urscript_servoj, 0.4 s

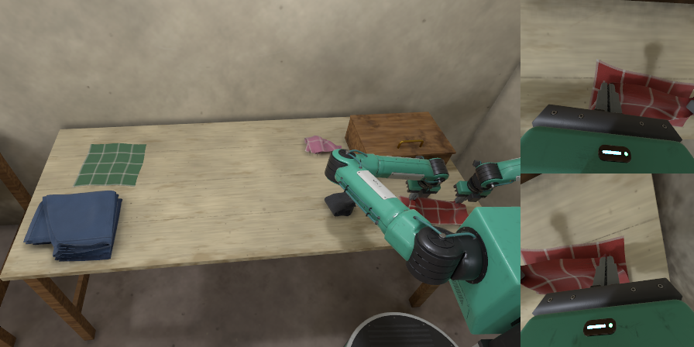R joints 98 37 -123 118 -114 62 -87, 517 -161 59, 23 -2 -97, -8 -100 1, 2. L joints 79 23 -100 106 -117 78 -96, 537 23 59, 22 -2 -97, -8 -100 1, 2. Torso joints 627. Base. Camera -351 712 1169, 67 -5 -74, -3 -100 3
servoj([1.7033, 0.6379, -2.1485, 2.0604, -1.9813, 1.0878, -1.5116]) # right
rq_move(251) # right
servoj([1.3830, 0.4046, -1.7369, 1.8586, -2.0382, 1.3548, -1.6830]) # left
rq_move(251) # left
set_torso([0.627])
set_base([0.000, 0.000, 0.0000])

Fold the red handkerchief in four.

servoj([1.6530, 0.6220, -2.1527, 1.9697, -1.9829, 1.0484, -1.5443]) # right
rq_move(255) # right
servoj([1.3525, 0.3796, -1.7494, 1.7526, -2.0361, 1.2949, -1.7783]) # left
rq_move(255) # left
